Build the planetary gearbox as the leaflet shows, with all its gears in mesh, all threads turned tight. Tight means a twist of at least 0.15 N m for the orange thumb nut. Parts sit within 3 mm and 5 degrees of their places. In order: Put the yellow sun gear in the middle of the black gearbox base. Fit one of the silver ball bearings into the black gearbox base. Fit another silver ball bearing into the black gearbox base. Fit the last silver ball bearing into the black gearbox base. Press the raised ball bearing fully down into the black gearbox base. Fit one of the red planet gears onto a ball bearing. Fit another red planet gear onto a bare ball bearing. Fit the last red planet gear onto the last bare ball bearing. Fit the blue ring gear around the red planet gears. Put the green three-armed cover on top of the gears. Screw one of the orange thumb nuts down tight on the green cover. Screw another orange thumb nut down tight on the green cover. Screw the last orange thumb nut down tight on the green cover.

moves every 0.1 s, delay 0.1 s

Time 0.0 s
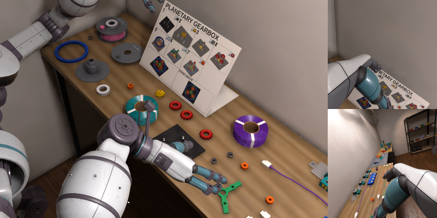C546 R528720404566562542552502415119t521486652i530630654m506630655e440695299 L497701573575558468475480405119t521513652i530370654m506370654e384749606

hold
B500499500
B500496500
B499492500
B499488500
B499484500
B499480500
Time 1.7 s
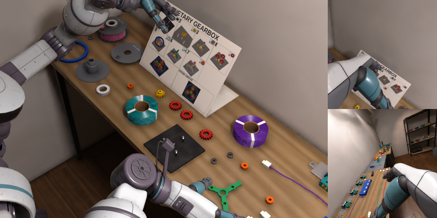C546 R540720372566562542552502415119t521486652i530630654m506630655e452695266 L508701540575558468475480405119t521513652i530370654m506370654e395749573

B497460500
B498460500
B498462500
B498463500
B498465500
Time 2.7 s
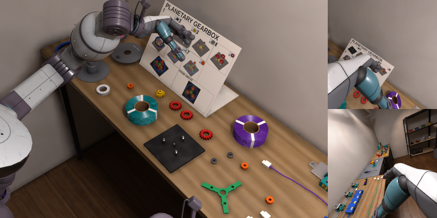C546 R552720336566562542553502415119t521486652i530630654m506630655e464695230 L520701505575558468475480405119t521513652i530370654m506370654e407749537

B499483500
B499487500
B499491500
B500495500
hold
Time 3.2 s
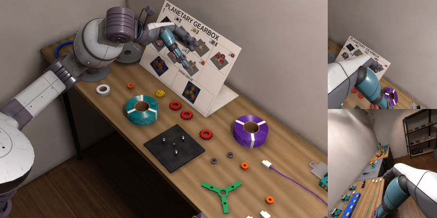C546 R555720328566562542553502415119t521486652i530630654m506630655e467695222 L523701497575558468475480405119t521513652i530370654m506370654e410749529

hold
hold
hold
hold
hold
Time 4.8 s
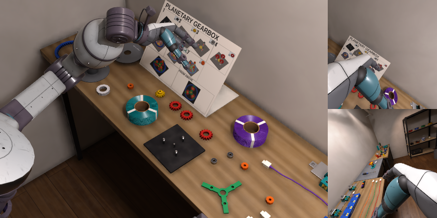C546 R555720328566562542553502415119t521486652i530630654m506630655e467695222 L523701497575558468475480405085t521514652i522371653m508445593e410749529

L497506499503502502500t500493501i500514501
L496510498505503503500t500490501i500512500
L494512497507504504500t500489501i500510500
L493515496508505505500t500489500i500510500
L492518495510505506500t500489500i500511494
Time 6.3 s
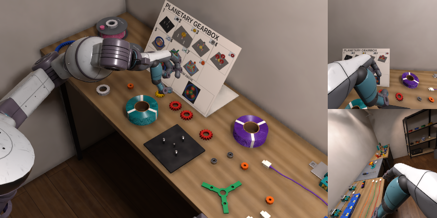C546 R555720328566562542553502415119t521486652i530630654m506630655e467696222 L510728489547587486451512414028t523476642i524409636m508446593e397749533

L490523492511507508500
L490522492511507508500
L491521493510506507500
L492520494510506506500e495498501
L493518494509505506500e497498501
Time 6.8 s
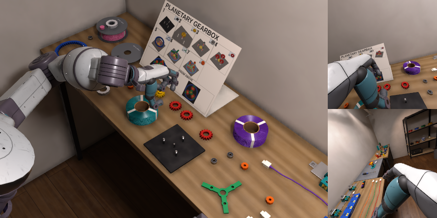C546 R555720328566562542553502415119t521486652i530630654m506630655e467695222 L505740486534594500439522424030t524477635i524407637m508445593e394750534

L493517494508505506500e497499501
L494514495507504505500
L495511497505503503500
L497507498503502502500
L498504499502501501500
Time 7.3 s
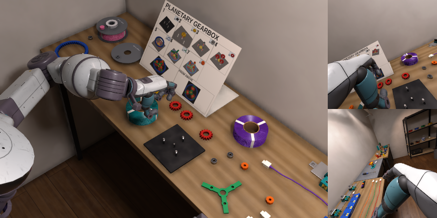C546 R555720328566562542553502415119t521486652i530630654m506630655e467695222 L501748484526596511431526433030t524477635i524407637m508445593e392749534

hold
hold
hold
L500500513497492501500
L500500528494484503500
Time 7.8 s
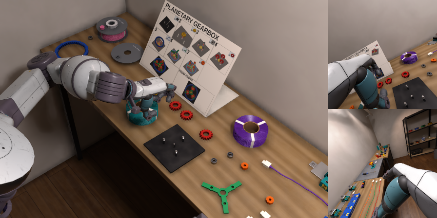C546 R555720328566562542553502415119t521486652i530630654m506630655e467695222 L500749484525596512430527434030t524477635i524407637m508445593e392750534

L501501541493479503500e499495502
L501502549494479503500e492484505
L500504553495478503500e491484505
L499506554495478503500e490484505
L499511554495479503500e492486503
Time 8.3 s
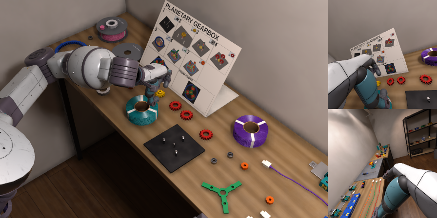C546 R555720328566562542553502415119t521486652i530630654m506630655e467695222 L500750505517598509456515412030t524477635i524407637m508445593e390745536

L500516553496479503500e495493502
L501524549496479504500e499496501
L501532545497478504500e502497500
L501538537498478504500e506497499
L500543526498478504500e509494499
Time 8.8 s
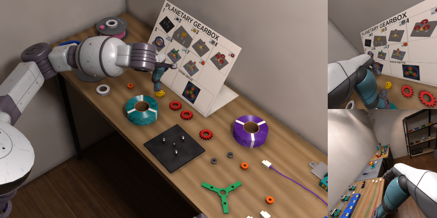C546 R555720328566562542553502415119t521486652i530630654m506630655e467695222 L499761531508600504492505400030t524477635i524407637m508445593e388741537

L501542515498479504500e513487499
L502535508499480504500e517481498
L501526503499486503500e514484498
L500517501500493502500e507491499
L499509500e502495500
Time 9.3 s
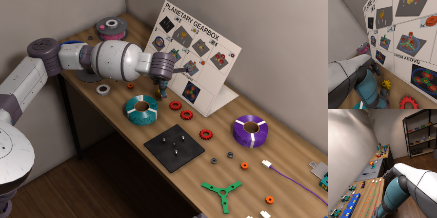C546 R555720328566562542552502415119t521486652i530630654m506630655e467695222 L499780539500600502526502404030t524477635i524407637m508445593e394735536

L500504499500500500500e501496500
Le500497500
hold
hold
L500500500
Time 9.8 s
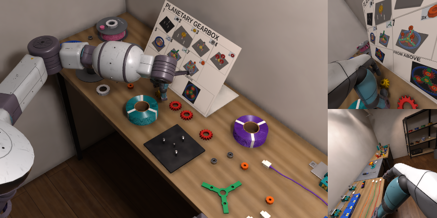C546 R555720328566562542553502415119t521486652i530630654m506630655e467695222 L499783539499600502528502404030t524477635i524407637m508445593e395733536

L500500500500499500500
L500500500500497500500
L500500500500494500500
L500501500500493500500e506493499
L500501500500493500500e507485499
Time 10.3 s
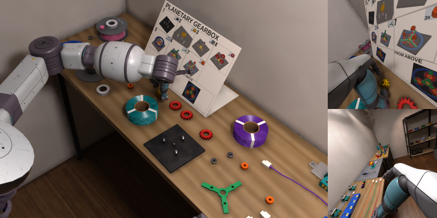C546 R555720328566562542553502415119t521486652i530630654m506630655e467695222 L499783539499600502534502406030t524477635i524407637m508445593e396734536

L500500500500492500500e506484499
L500500500500492500500e508487498
L499502500500493500500e507488498
L500502501500493500500e507488498
L500503500
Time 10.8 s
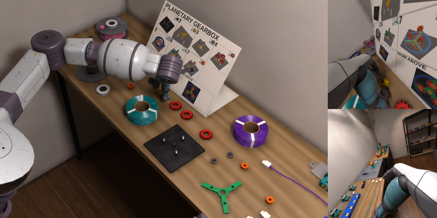C546 R555719328566562542553502415119t521486652i530630654m506630655e467695222 L499783539499600502546502411030t524477635i524407637m508445593e399727535

L500504500e503492499
L500505500e500493500
L500505500e500494500
L499507499e500496500
L500505500e502492499
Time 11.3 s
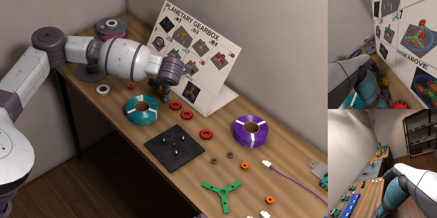C546 R555720328566562542553502415119t521486652i530630654m506630655e467696222 L499786539499600502548502412030t524477635i524407637m508445593e400723535

L500506500e502493499
L500506500e503495499
L500505500e502494499
L500503500e502492499
L500502500e502492499
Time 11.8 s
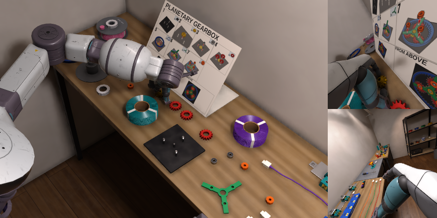C546 R555719328566562542553502415119t521486652i530630654m506630655e467695222 L499788539499600502548502412030t524477635i524407637m508445593e401720534

L499504500e502494499
L500500500e500501500
Lt500501501
hold
hold
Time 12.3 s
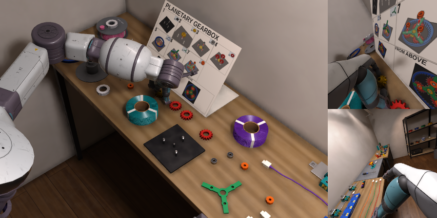C546 R555720328566562542553502415119t521486652i530630654m506630655e467695222 L499789539499600502548502412030t524477635i524407636m508445593e401718534

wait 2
L499501502
L498502503t500499498i500502498
L498502502t500495498i501505499
Lt500491498i501508499
Lt500489500i501510500
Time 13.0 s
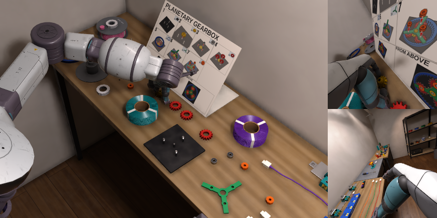C546 R555720328566562542553502415119t521486652i530630654m506630655e467695222 L498789539499600502548502412027t524475633i525410635m508445593e401718534

Lt500499500i500502500m500500499
Lt500499499i500503499m500500496
Lt501497498i501505497
Lt501495498m500500496
Lt501493498i501507498m500500496
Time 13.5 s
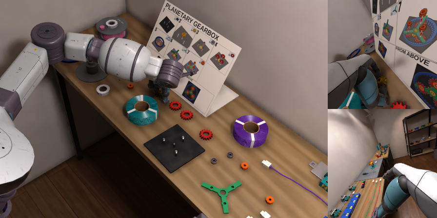C546 R555720328566562542553502415119t521486652i530630654m506630655e467695222 L498789539499600502548502412019t524470633i525415634m508445590e401718534

Lm500500496
L500499500m500500496
L500492500m500500496
L500483499500501500500m500500496e500486499
L501474493500506500500e497477499
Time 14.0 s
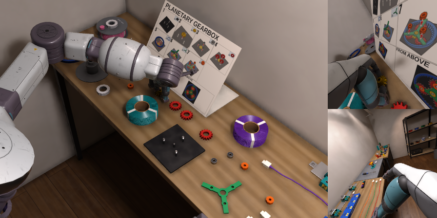C546 R555720328566562542553502415119t521486652i530630654m506630655e467695222 L498787539499600502548502412018t525469633i525415635m508445584e400718534

L502470484500511500500m500500496e495478498
L504474471500515500500
L507483460500516500500
L509492454500516500500m500499499e507494497
L509496452500515500500e510493496
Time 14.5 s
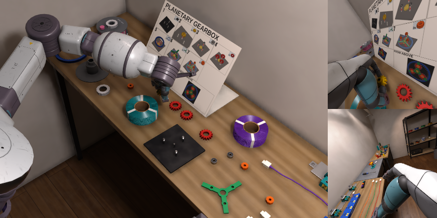C546 R555719328566562542553502415119t521486652i530630654m506630655e467695222 L501775526500600503527503404018t525469633i525415635m508445579e399710534

L508498451500515500500e513495495
L508499451500516500500e515496494
L508501452499516501500e517496493
L509501452499516501500e517495493
L509500452499516500500e518495492
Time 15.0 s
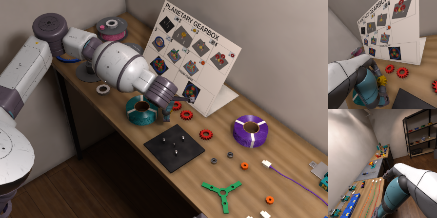C546 R555720328566562542553502415119t521486652i530630654m506630655e467695222 L505775501500600503499503400019t525469633i525415635m508444579e406707531

L508500452499516500500e518497492
L508500453499515500500e520499491
L508503454499515500500e520497490
L507506461499516500500
L505511471500515500500
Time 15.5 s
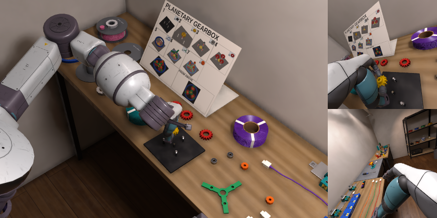C546 R555720328566562542553502415119t521486652i530630654m506630655e467695222 L510775476501600503471503404019t525469633i525415635m508444579e417705526

L503512484500509500500
L501513495499503499500
L500509500
hold
hold
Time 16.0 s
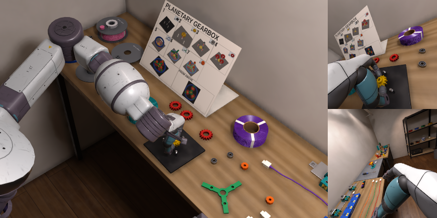C546 R555720328566562542553502415119t521486652i530630654m506630655e467696222 L511781470501600502461503408019t525469633i525415635m508444579e420707525

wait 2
L499501499
L499502498
L499502498
L500502499500500501500
L500503500
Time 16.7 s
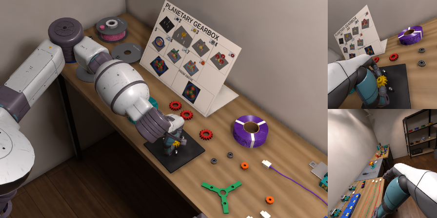C546 R555720328566562542553502415119t521486652i530630654m506630655e467696222 L511781470501600502461503408019t525469633i525415635m508444579e420708525

hold
L500502501
L500502500
L500503500
L500504500
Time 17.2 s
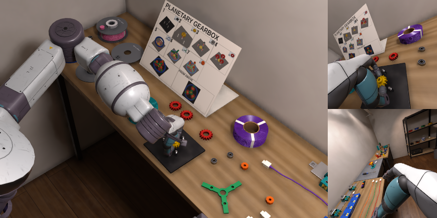C546 R555720328566562542553502415119t521486652i530630654m506630655e467695222 L511783470501600502461502408019t525469633i525415635m508444579e421708525

L500506500
L500500500
hold
hold
hold
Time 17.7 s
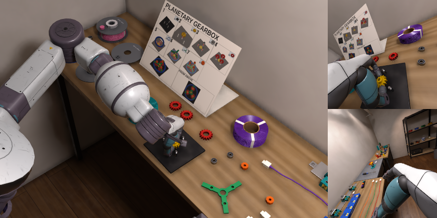C546 R555720328566562542553502415119t521486652i530630654m506630655e467696222 L511783470501600502461502408018t525468632i525415635m508444579e421709525

Lt499495499
hold
hold
L500502500
L500503500
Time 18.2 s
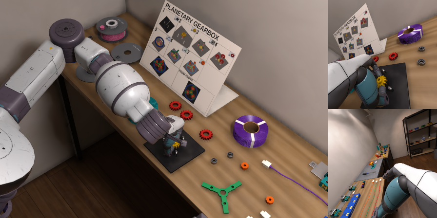C546 R555720328566562542553502415119t521486652i530630654m506630655e467696222 L511783470501600502461502408018t524468633i525415635m508444579e421709525

L500505500
L500507500
L500500500
hold
hold
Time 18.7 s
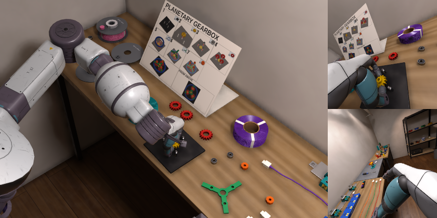C546 R555720328566562542553502415119t521486652i530630654m506630655e467696222 L511783469501600502461502408018t524468633i525415634m508444579e421709525

hold
hold
hold
L500500501
L500498501
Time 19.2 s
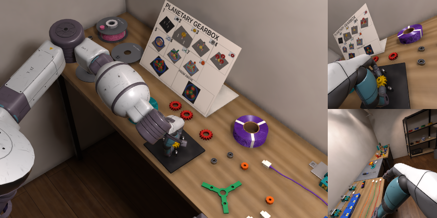C546 R555720328566562542553502415119t521486652i530630654m506630655e467696222 L511783469501600502461502408018t523468633i525415635m508444579e421709525

L500497500
L500497500
L500498500
L500498500
hold
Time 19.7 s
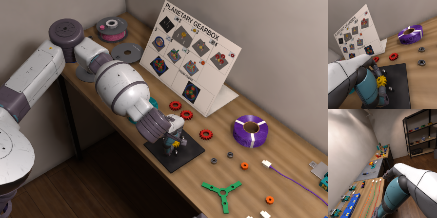C546 R555720328566562542553502415119t521486652i530630654m506630655e467696222 L511782470501600502461502408018t523468633i525415635m508444579e420709526

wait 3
L501500500500500499500
L501501500
L500502500
L500503500
hold
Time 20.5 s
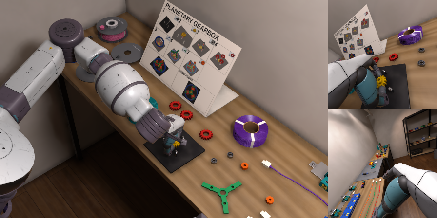C546 R555720328566562542553502415119t521486652i530630654m506630655e467696222 L511782470501600502461503408018t523468633i525415635m508444579e420709526

L500502500
L500502500
L500503500t501495499
L500504500
L500505500
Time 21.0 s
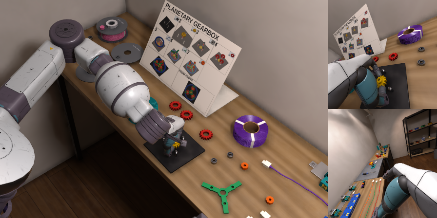C546 R555720328566562542553502415119t521486652i530630654m506630655e467695222 L511783470502600502461503408018t523468633i525415635m508444579e421710526

L500500500
hold
hold
hold
hold
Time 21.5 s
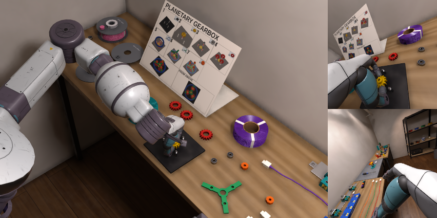C546 R555720328566562542553502415119t521486652i530630654m506630655e467696222 L511783470502600502461503408018t524469633i525416635m508444579e421710526

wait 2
L500502500
L500503500
L500505500
L500506500
L500500500
hold
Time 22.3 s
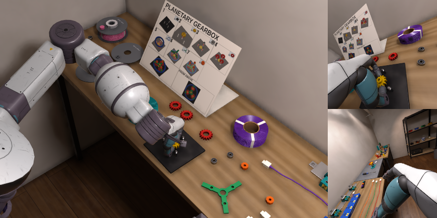C546 R555719328566562542553502415119t521486652i530630654m506630655e467695222 L511783469502600502461503408018t524469633i526416634m508444579e421710526

hold
hold
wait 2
L500500501
L500498501t502494498i501506499
L500497500
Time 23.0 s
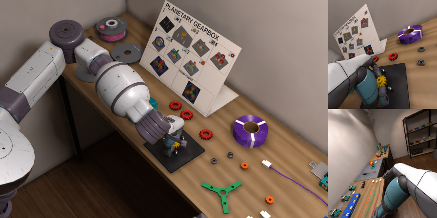C546 R555720328566562542553502415119t521486652i530630654m506630655e467696222 L511783470501600502461503408018t524469633i525416635m508444579e421710526

L500497500
L500497500
hold
hold
hold
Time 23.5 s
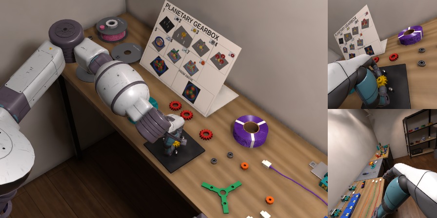C546 R555720328566562542553502415119t521486652i530630654m506630655e467695222 L511781470502600502461503408018t525469633i526415635m508444579e420710526

L500500499499500500500
hold
L500501500499500501500
L500502500
L500502500
L500502500
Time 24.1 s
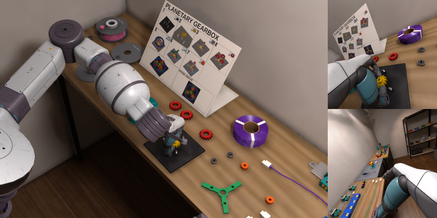C546 R555720328566562542553502415119t521486652i530630654m506630655e467696222 L511782469501600501461501408018t525469633i526415635m508444579e420710526

L500502500
L500503500
L500503500
L500504500
L500505500
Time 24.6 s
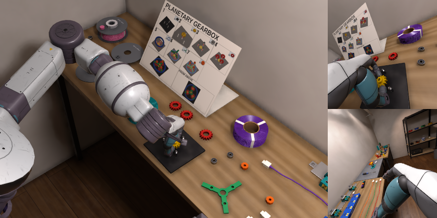C546 R555720328566562542553502415119t521486652i530630654m506630655e467695222 L511783469501600501461501408018t525468633i526416635m508444579e420711526

L500500500
hold
Lt500495498
hold
hold
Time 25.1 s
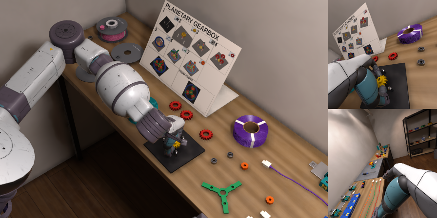C546 R555720328566562542553502415119t521486652i530630654m506630655e467696222 L511783469501600501461501408018t525468633i526415635m508444579e420711526

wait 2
L500502500
L500503500
L500505500
L500507500
L500500500
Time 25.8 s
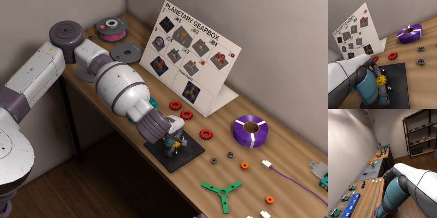C546 R555719328566562542553502415119t521486652i530630654m506630655e467695222 L511783469501600501461501408018t525468632i526415635m508444579e420711526

hold
hold
hold
hold
hold
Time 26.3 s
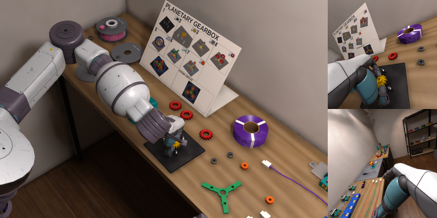C546 R555720328566562542553502415119t521486652i530630654m506630655e467696222 L511783469501600501461501408018t525468632i526415635m508444579e420711526

L500499501t499496499i501507497
L500498501
L500497500
L500497500
L500497500
L500498500
